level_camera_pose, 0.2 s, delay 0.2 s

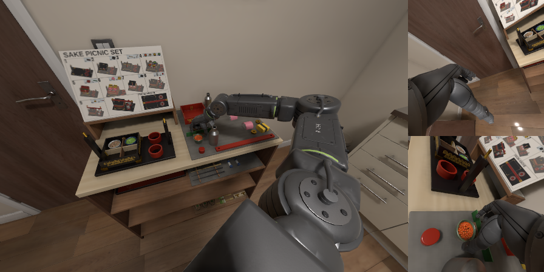R -26 446 505, 0 100 -1, -89 0 45, 42, tips 12 2 104, 13 77 106, 5 37 62, -9 34 56, -18 33 50. L -506 169 -35, 0 100 0, 67 0 -74, 81, tips 13 10 103, 18 -89 104, 3 -90 105, -11 -90 102, -24 -88 86. Base. Head -42 43. Camera 1331, 0 68 74, 100 0 0
R494612376500600499411500545042t500500500i500500500m500500500r500500500l500500500 L374542241500600500567500426081t500500500i500500500m500500500r500500500l500500500 B500500500 E500500

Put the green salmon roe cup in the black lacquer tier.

R493614377500600500411500545042m500500499 L373542241 E501500
